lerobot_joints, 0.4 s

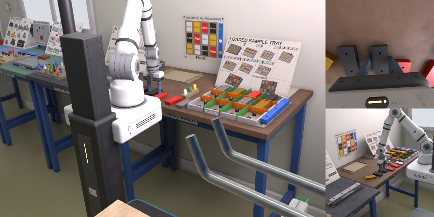R joints -23 37 126 0 16 18, 441 165 14, 0 0 -100, 9 -100 0, 54. Torso joints 555. Base. Camera -914 -978 673, 71 58 -40, 61 -79 -6
{"j1.pos": -23.4, "j2.pos": 37.1, "j3.pos": 126.2, "j4.pos": 0.3, "j5.pos": 16.4, "j6.pos": 17.7, "grip.pos": 49, "t1.pos": 554.9, "forward.pos": 0.0, "left.pos": 0.0, "turn_left.pos": 0.0}

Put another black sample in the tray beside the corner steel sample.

{"j1.pos": -23.4, "j2.pos": 37.0, "j3.pos": 126.3, "j4.pos": 0.2, "j5.pos": 16.5, "j6.pos": 17.7, "grip.pos": 2, "t1.pos": 554.9, "forward.pos": 0.0, "left.pos": 0.0, "turn_left.pos": 0.0}
